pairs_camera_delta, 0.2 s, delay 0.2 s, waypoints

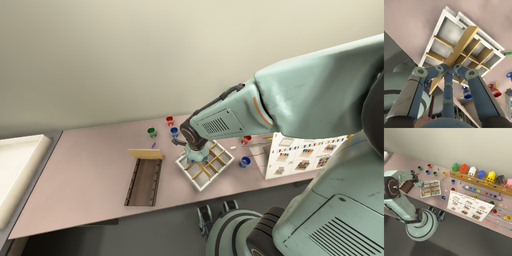R 22 140 575, 4 57 82, 75 -56 35, 0, tips 0 -9 146, 4 4 145, -6 4 145. Base. Camera 685, 0 -60 -80

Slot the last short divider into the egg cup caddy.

position x=+9 y=+11 z=+18 rotation rx=+0.1 ry=+0.7 rz=+0.2 grip=+40 thumb thumb_x=+0 thumb_y=+29 thumb_z=-21 index index_x=-32 index_y=-21 index_z=-34 middle middle_x=+33 middle_y=-20 middle_z=-33 | base forward=-1 left=+0 turn_left=+0.0
